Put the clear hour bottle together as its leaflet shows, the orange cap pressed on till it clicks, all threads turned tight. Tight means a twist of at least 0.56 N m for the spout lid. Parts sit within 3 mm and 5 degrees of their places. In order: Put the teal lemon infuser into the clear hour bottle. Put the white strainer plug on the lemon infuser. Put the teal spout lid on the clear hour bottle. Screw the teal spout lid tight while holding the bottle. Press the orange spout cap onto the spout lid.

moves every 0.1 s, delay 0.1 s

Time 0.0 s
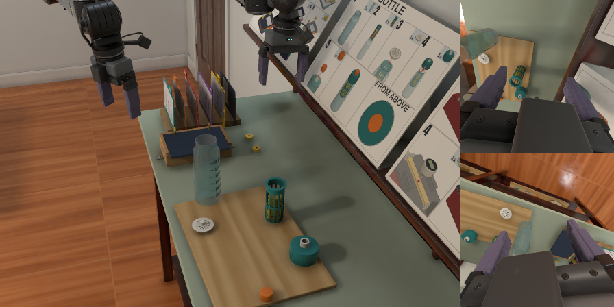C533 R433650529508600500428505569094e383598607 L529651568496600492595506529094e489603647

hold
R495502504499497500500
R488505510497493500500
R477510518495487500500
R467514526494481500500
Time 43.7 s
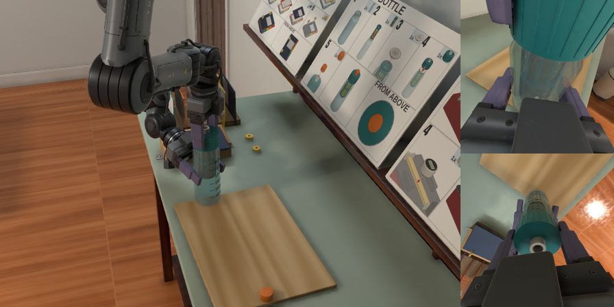C533 R481679541500600500441500419067e448600462 L484703538566531432428500430073e422606607

R500501500501544500500
R500501500500536500500
R500501501500528500500
R500501501500522500500
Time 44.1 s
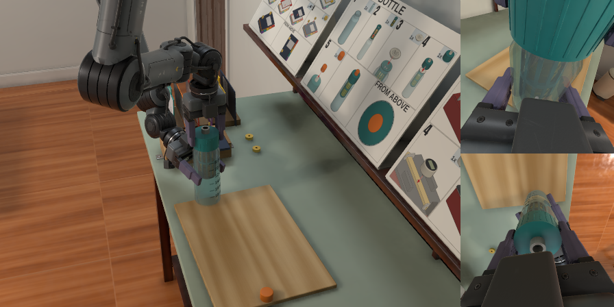C533 R481679541500600500404500471067e444600466 L484703538566531432428500430073e422606607

R500501500501518500500
R500501500501516500500
R500501500500515500500
R500501500500513500500
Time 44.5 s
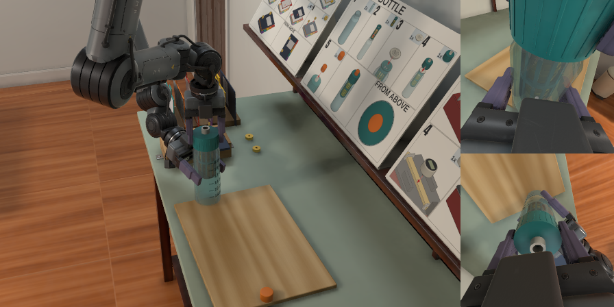C533 R481679541500600500400500495067e441600469 L484703537565531431427500432073e423606608

R500501500500511500500
R500501500500508500500
R500501501500506500500
R500501501500504500500
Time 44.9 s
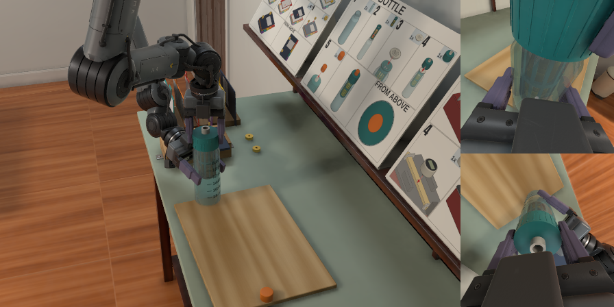C533 R481679541500600500400500509067e440600470 L484703538566531431428500431072e422606608

R500501501500503500500
R500501501500505500500e498500501
R500501501500508500500e496500503
R500501501500511500500
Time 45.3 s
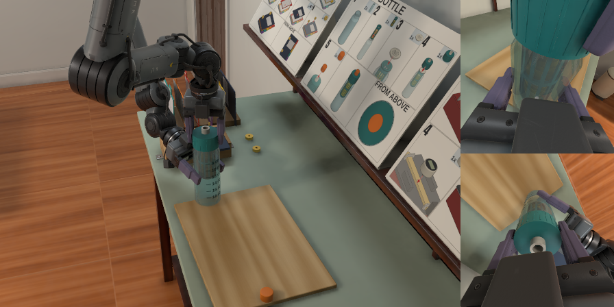C533 R481679541500600500401500515067e439600471 L484703538566531431428500431071e422606608

R500501501500510500500
R500501501501507500500
R499501501501507500500
R499501502500507500500
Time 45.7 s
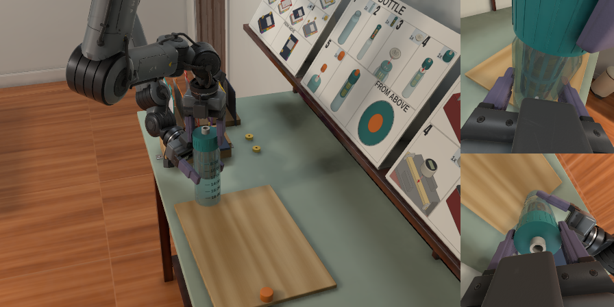C533 R481679541500600500403500525067e438600472 L483703538565531430427500432071e422606608

R499501502500506500500
R499501502501505501500
R499501503501508501500
R499501503501511500500e492499507
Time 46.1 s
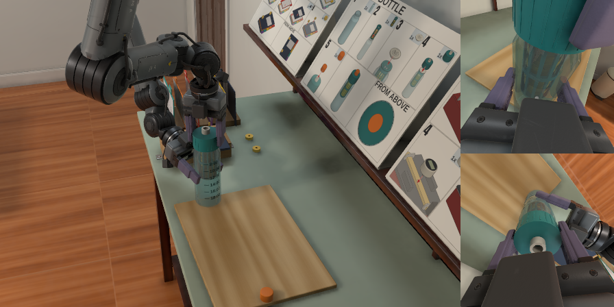C533 R481679541500600499406501533067e437600473 L483703538565531431427499431069e422606608

R498501503501510500500
R498501502501508501500
R500500499500498500500 L500500500500500500500
hold
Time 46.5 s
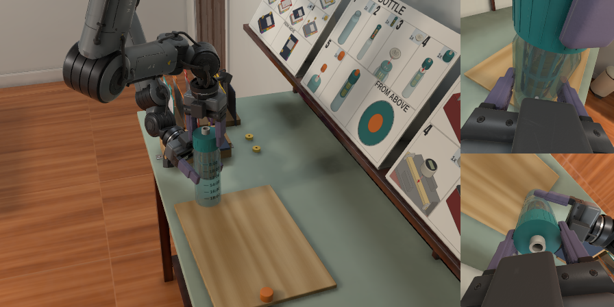C533 R481679541501600499409501542067e436600474 L483703538565531430427500432069e421606609

hold
hold
hold
R500500500500498500518
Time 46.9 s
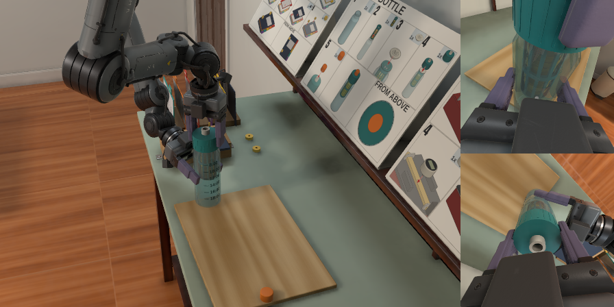C533 R481679541501600500408501540067e436600474 L483703538565531431427500431068e421606608

hold
hold
hold
L501500500
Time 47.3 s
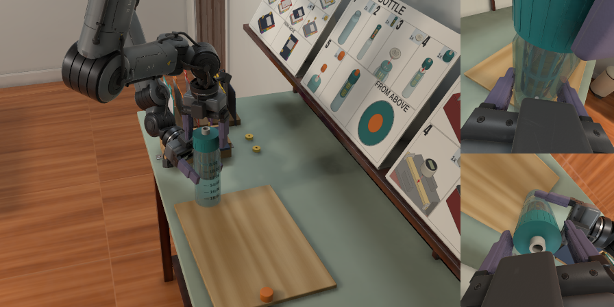C533 R481679541500600500408501539085e436600474 L483703538565531430427500432068e422606609

hold
R501496501
R501484501
R502472498500499499500
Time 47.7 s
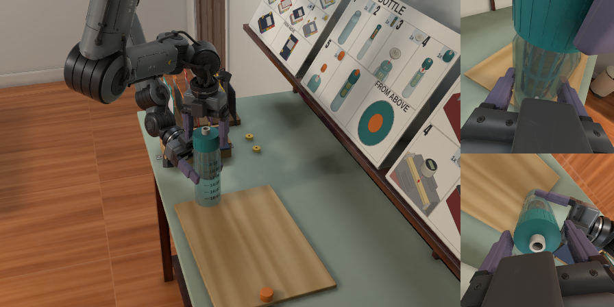C533 R481676541501600500408501539085e440601472 L483703538565531430427500432068e422606609

R505465489499495499500e575502462
R509467475497489499468e574492455
R516485457496483498500e519484460
R517503453496479498500e457484473
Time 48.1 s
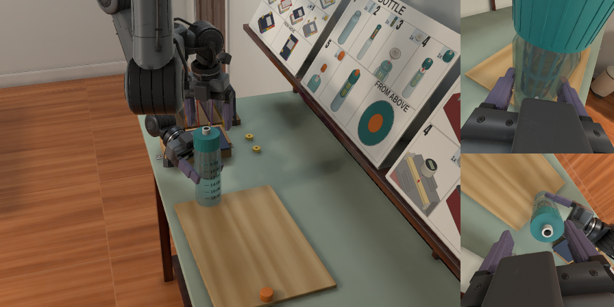C533 R486664530504600497403505523085e463598454 L483703538565531430427500432068e422606609

R515515457497481498500
R516521460496484497500
R516525458495484497500e440484510
R519528452495481496500e450484513
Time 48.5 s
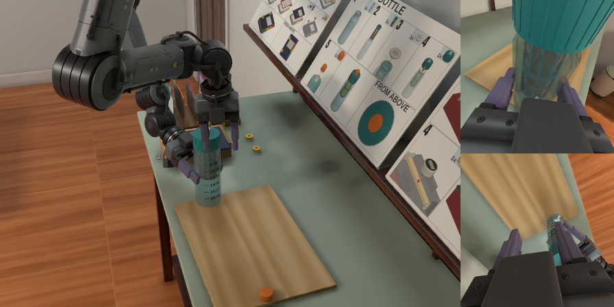C533 R493672512508599494400508496053e433592455 L483703538565531430427500432068e422606609

R518531446495479497500e464487511
R519531445495478498500
R519531445494478498500
R519531447494478498500e511499486
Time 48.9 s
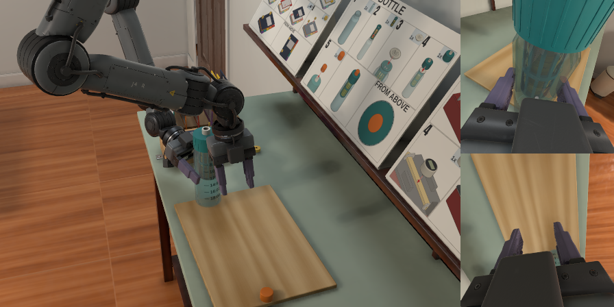C533 R502686489514598489408509462053e424588458 L483703538565531430427500432068e421606609

R520530447494479498500e520500479
R521530447494479498500e525500477
R520531449493479499500e529500478
R519531453493480499500
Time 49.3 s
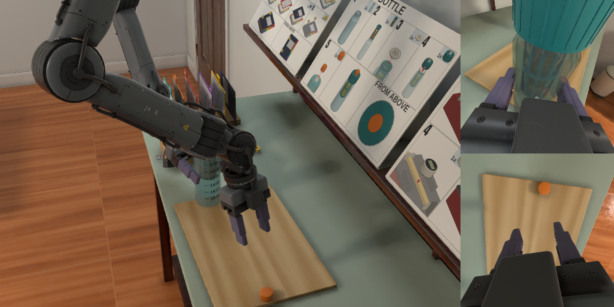C533 R511700466521597485425506434053e435588448 L483703538565531430427500432068e421606609

R515530462494482500500
R508527478495486500500
R503520492496491500500
R500509499
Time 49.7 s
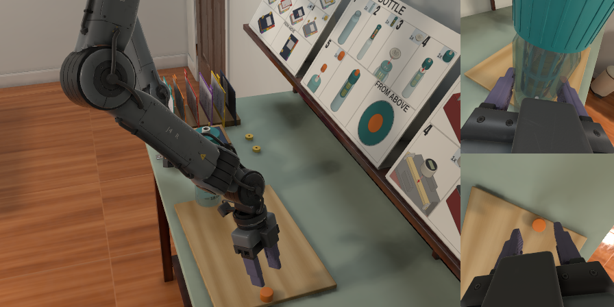C533 R515712455525595482442500419053e446591446 L483703538565531430427500432068e422606609

hold
hold
hold
R502511499
R503521498501500500500
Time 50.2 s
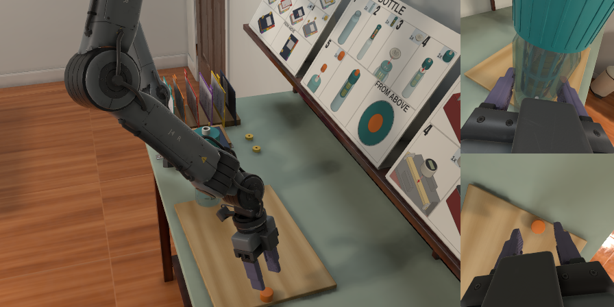C533 R516713454525595482442499418053e447592447 L483703538565531430427500432068e421606609

R503521499
R501517499500500500466
R500514500
R500511500
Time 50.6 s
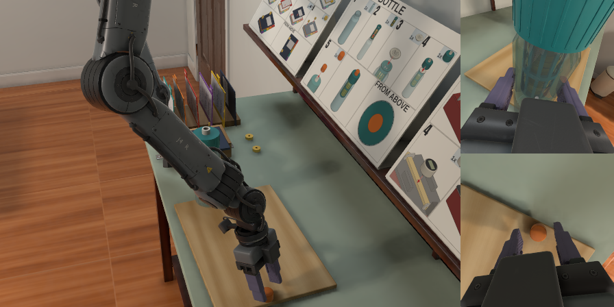C533 R517721454525595483442500418053e452596452 L483703538565531430427500432068e422606609

R500507500
hold
hold
hold
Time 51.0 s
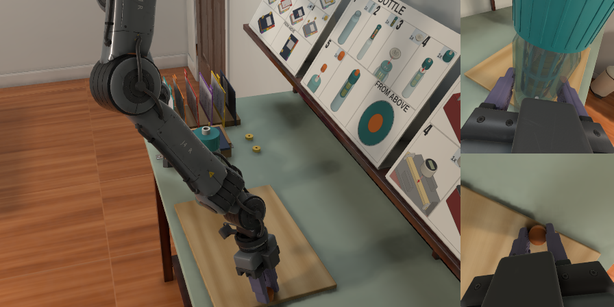C533 R517724454525595483442500418028e453597453 L483703538565531430427500432068e422606609

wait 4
R500500499
hold
hold
hold
R500490501
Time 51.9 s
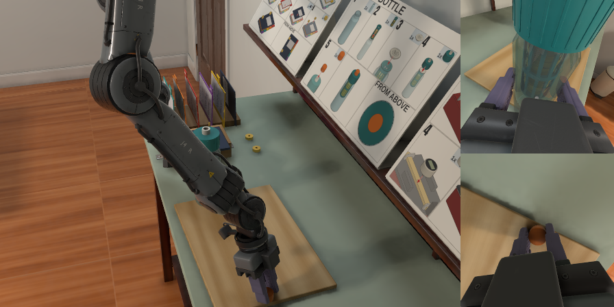C533 R517724454525595482442500418028e453597453 L483703538565531430427500432068e422606609

R499478505500498500500
R494471515500490500500e483484477
R490468529500482500500e485480474
R486467541501476500500e487479475
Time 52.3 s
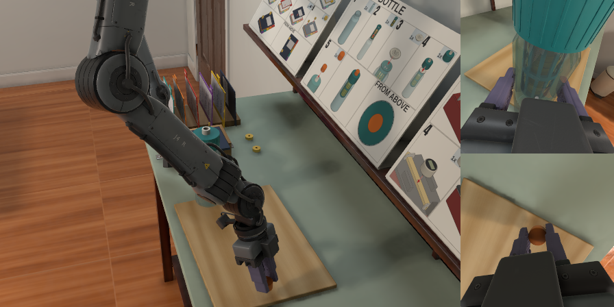C533 R515714458526595485451500413028e446590444 L483703538565531430427500432068e422606609

R483466548501472500500e492480476
R481466551500470500500e497481478
R481466552500469500500e502483481
R480465552500469500500e506486483
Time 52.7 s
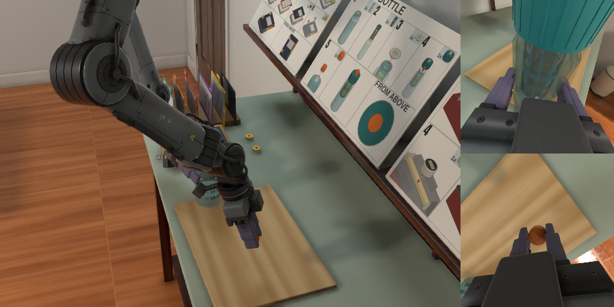C533 R507698479530595497492500400028e445582435 L483703538565531430427500432068e422606609

R480465551501470500500
R480466551501470500500
R480466551500470500500
R480465551500470500500
